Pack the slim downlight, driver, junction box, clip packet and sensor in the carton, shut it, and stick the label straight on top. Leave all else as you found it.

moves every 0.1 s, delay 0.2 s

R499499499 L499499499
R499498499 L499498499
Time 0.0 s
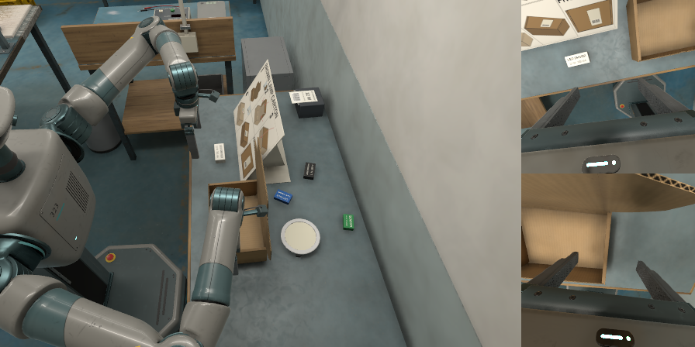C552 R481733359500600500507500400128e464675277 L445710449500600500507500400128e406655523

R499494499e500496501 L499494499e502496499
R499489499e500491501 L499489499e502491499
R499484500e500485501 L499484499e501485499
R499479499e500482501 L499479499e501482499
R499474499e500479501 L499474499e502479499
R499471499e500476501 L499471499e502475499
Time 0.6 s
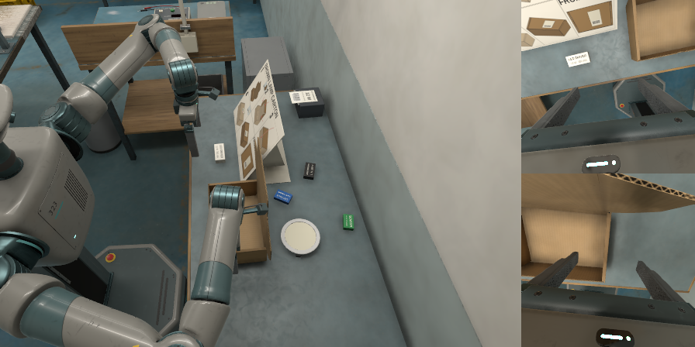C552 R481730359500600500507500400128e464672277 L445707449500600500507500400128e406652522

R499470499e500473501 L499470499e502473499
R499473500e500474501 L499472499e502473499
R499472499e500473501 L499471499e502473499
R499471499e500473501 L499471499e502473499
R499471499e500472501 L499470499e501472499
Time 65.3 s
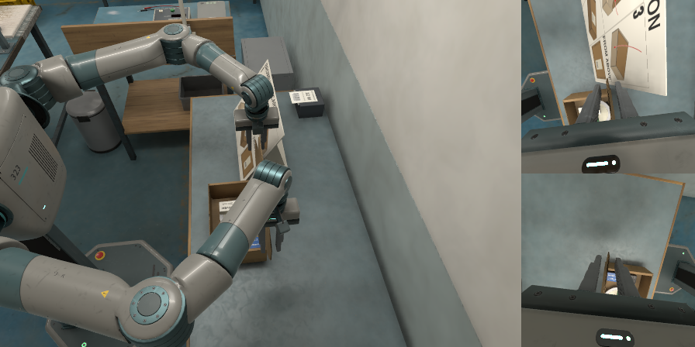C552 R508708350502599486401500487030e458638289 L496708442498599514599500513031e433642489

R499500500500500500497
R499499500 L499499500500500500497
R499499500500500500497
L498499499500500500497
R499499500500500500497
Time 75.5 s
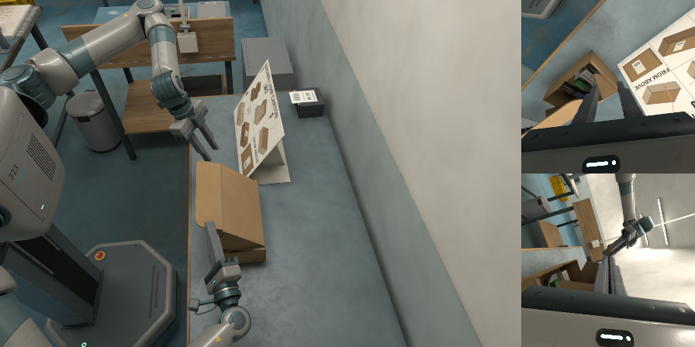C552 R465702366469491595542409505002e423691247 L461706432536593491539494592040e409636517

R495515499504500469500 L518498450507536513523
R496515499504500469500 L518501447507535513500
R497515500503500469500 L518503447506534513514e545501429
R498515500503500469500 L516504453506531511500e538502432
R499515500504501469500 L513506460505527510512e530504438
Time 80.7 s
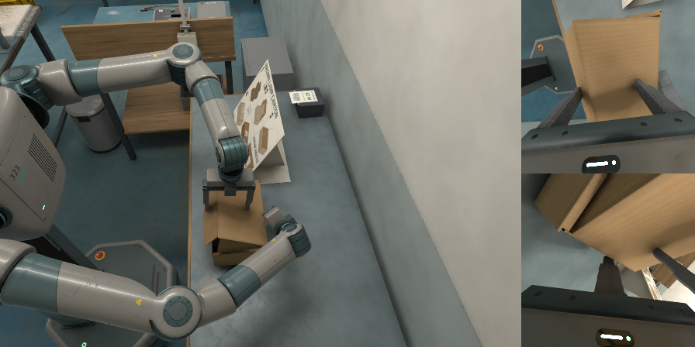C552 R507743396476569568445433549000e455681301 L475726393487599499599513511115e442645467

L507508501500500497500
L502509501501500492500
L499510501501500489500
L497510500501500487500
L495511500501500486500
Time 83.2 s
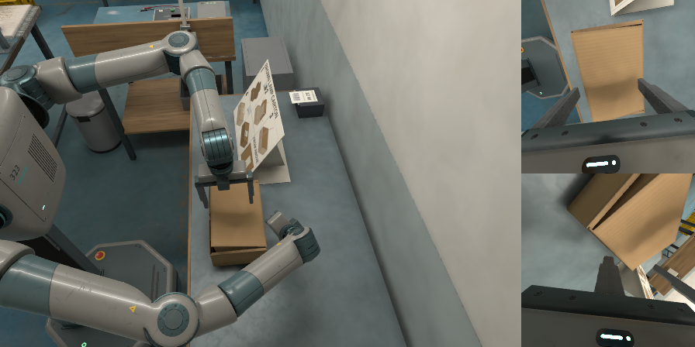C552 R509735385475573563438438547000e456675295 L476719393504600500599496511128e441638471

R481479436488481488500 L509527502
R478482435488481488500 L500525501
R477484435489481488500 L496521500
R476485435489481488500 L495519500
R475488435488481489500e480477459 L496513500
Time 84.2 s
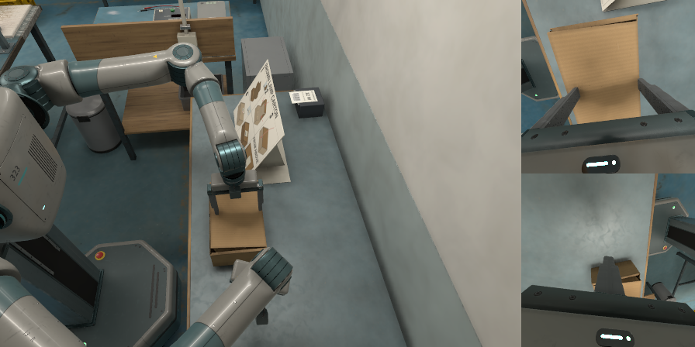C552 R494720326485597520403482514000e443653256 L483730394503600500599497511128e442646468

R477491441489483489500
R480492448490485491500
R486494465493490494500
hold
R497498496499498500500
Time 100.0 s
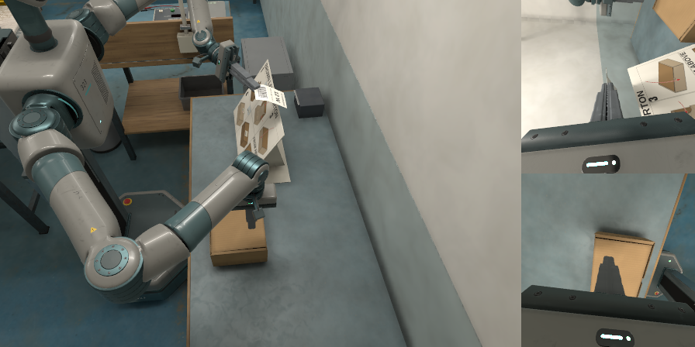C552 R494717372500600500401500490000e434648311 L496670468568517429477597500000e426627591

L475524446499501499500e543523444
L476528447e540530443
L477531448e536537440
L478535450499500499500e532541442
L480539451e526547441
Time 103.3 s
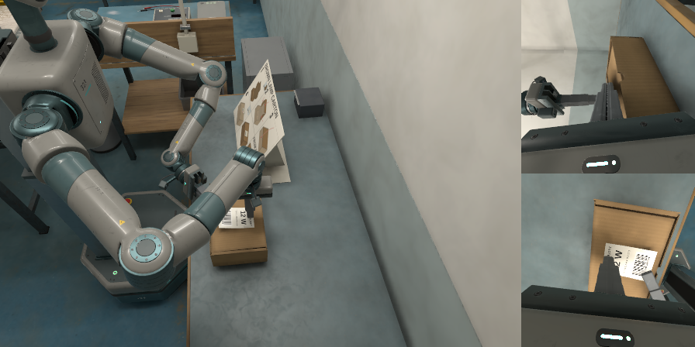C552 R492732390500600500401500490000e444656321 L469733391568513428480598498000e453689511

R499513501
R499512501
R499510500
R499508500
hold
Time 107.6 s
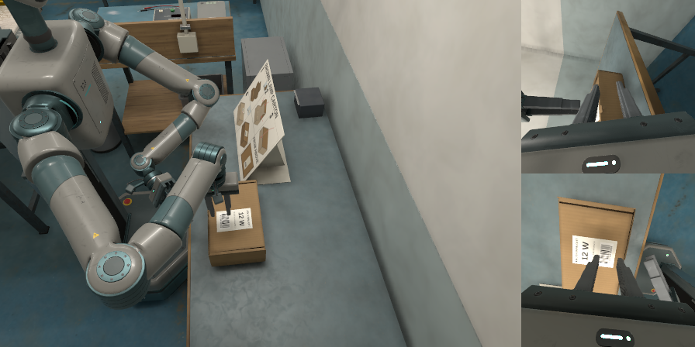C552 R470722387502600500401502489038e433653311 L440737382564526427458591496038e446701500

R500498501 L499499500
R499499501
hold
hold
hold
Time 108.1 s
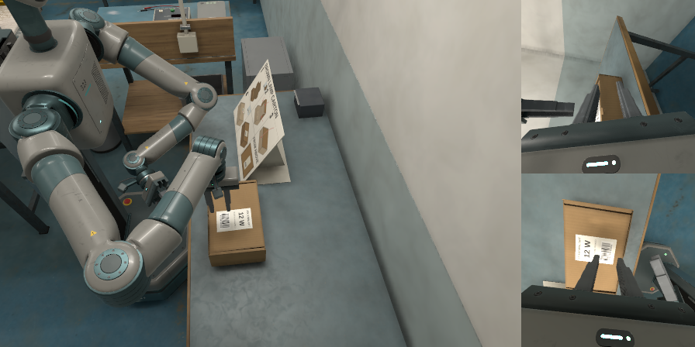C552 R470719387501600500401501489038e434650311 L437736382564526427458591495038e443704498

hold
hold
hold
hold
hold
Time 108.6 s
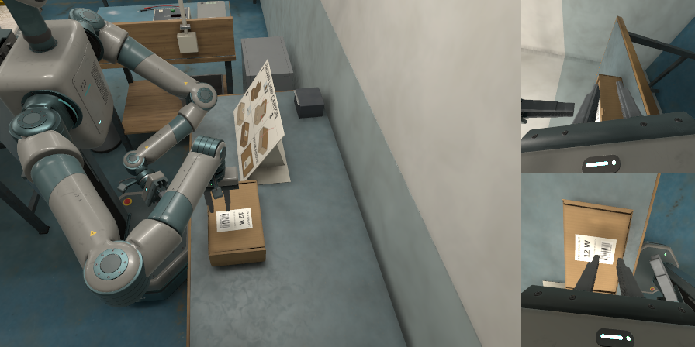C552 R470719387501600500401501489038e434650311 L437736382564526427458591495038e443704498

hold
hold
hold
hold
hold
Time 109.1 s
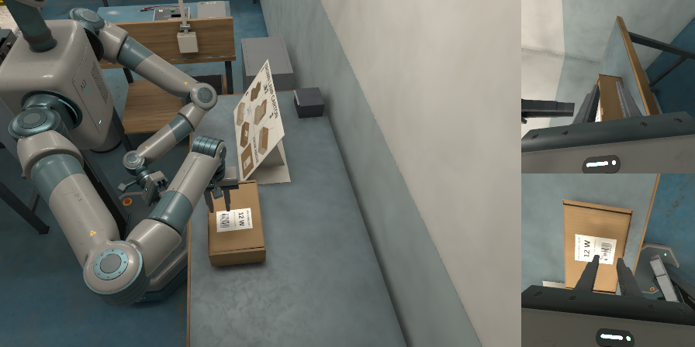C552 R469719387501600500401501489038e434650311 L437736382564526427458591495038e443704498

done
